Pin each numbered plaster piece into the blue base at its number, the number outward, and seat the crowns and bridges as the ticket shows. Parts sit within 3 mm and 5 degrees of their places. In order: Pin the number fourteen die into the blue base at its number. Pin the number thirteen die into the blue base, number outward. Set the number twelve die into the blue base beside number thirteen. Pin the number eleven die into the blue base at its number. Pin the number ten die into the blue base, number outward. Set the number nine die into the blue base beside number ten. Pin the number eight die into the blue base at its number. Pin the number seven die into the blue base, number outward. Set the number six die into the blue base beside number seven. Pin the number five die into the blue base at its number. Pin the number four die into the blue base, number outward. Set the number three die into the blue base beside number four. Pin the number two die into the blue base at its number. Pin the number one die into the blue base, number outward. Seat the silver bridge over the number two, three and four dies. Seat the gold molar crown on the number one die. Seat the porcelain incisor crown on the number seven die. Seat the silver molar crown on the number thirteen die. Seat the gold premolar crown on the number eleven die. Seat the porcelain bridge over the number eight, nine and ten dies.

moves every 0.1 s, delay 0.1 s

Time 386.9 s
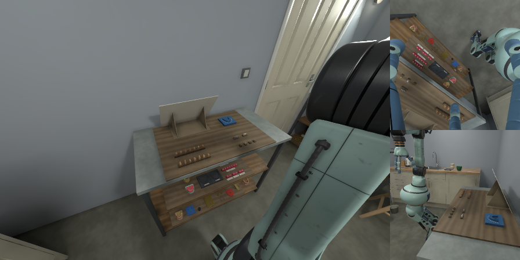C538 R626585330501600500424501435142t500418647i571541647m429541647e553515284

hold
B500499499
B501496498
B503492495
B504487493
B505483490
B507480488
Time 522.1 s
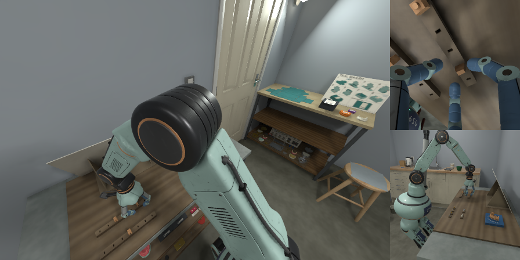C538 R439653312500600500533500594040t500472646i525514647m476514647e496530289

hold
hold
Rt500504500i495497500m505497500
hold
Rt500504501i495497500m505497500
Rt500504501i495497500m505497500
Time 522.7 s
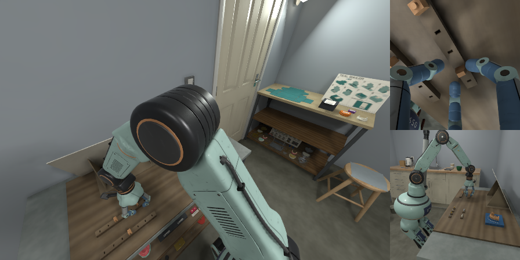C538 R439653312500600500533500594033t500475646i522512647m479512647e496530289

Rt500505500i499500500m505497500
Rt500506499i500500499m505497499
Rt500506500i500500499m505497500
Rt500505500m505497500
Rt500505500m504498500
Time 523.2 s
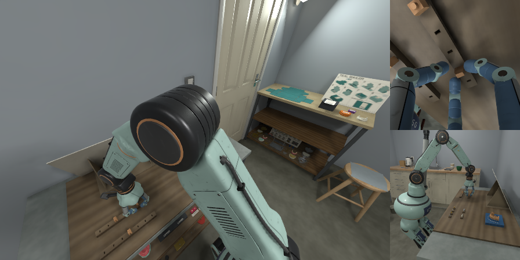C538 R439653312500600500533500594022t500482647i520512647m486508647e496530289

Rt500506500m505497500
Rt500505500m505497500
Rt500505500m505497500
Rt500506500m505497500
Rt500506500m502499499
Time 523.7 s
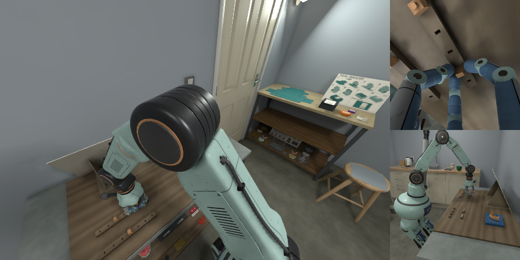C538 R439653312500600500533500594012t500490647i520512647m492504647e496530289

Rt500501499i497499499m503499498
hold
Ri497498499
Ri498498499
R500499500
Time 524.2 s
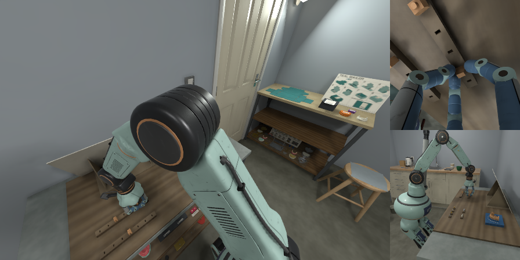C538 R439653312500600500533500594011t500492647i520512647m492504647e496530289

R499497500
R499495500
R500494500
R500494500
R500494500
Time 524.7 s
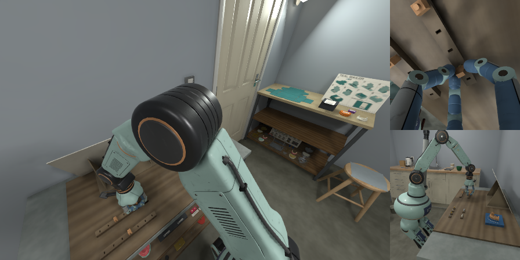C538 R439651312500600500533500594011t500492647i520511647m493504647e497529288

R500495500
hold
hold
hold
R500493501
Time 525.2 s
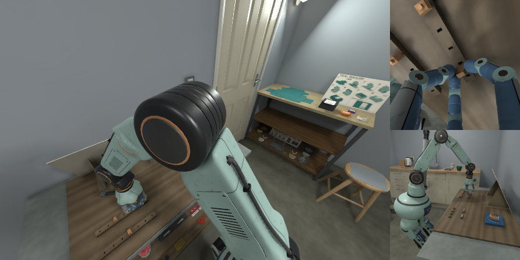C538 R439649312500600500533500594011t500492647i520511647m493504647e498528288

R502486502500501500500
R508481509500505500500
R516480518500509500500
R525486532500515500500
R533494543500520500500
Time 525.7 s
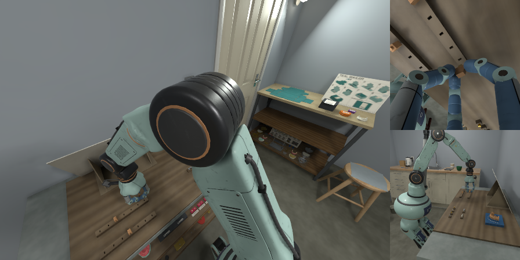C538 R444641318499600500543501591011t500492647i520511647m493504647e504525287

R537498550500523500500i497500499
R537500555500525499500
R534500558500525499500
R531500560500525500500i498499499
R527501562500525500500
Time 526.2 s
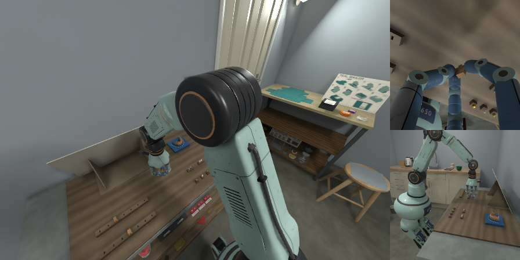C538 R463640347499600498578502563011t500492647i520512647m493504647e510525296

R522501565500525499500
R514501567500525499500
R507501568500526499500
R500501567500526499500
R493501566500525500500
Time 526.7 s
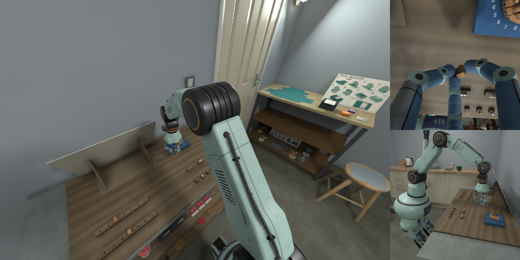C538 R472640383498600497598502518011t500492647i520512646m493504647e510536314

R488502556501521500500
R486502543501516499500i498498499
R489501527501511500500
R494501513501505500500
R497500505
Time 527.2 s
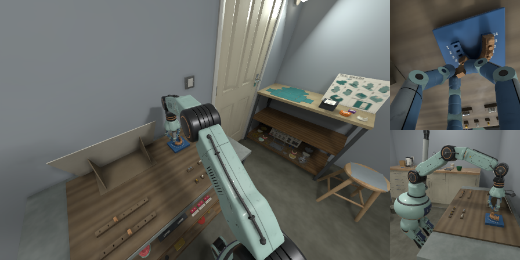C538 R467640407498600497599502487011t500492647i520511646m493504647e505558332

hold
hold
hold
R499504500500501500500
R499507500499502500500
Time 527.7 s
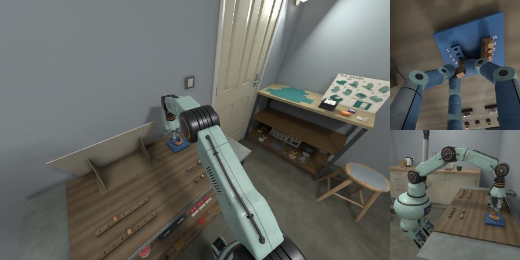C538 R466640408498600498599502487011t500492647i520511646m493504647e505560333

R499509501
R500510501
R501510499
R502509498
R501506499
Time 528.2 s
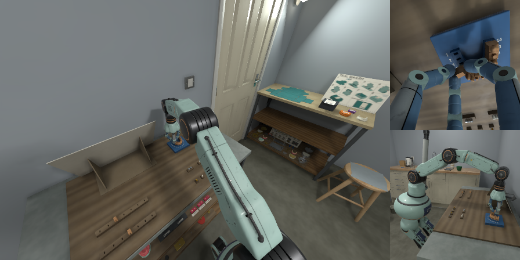C538 R466646407498600497599501485011t500492647i520511646m493504647e504562334

R501504500
R501503500i497500499
R501502500
R500503500
R500504500i498499500
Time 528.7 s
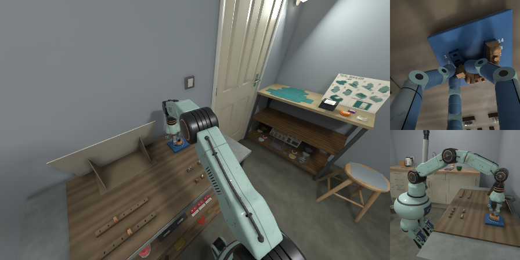C538 R466647407498600497599502485011t500492647i520512646m493504647e504562334

R500504499
R500504500
hold
hold
hold
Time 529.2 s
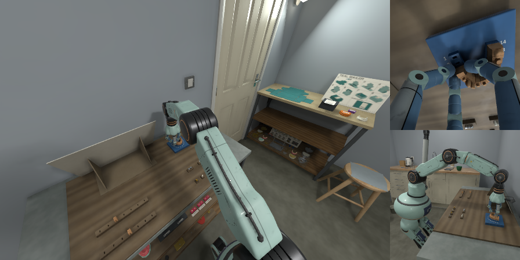C538 R466649407498600497599501485011t500492647i520512647m493504647e504563334

R500501500t500500499i498499499m502500499
Rt500493500i500500499m495503499
R500501500t500485501i503501500m487508500
Rt500482500i504502500m484510500
hold
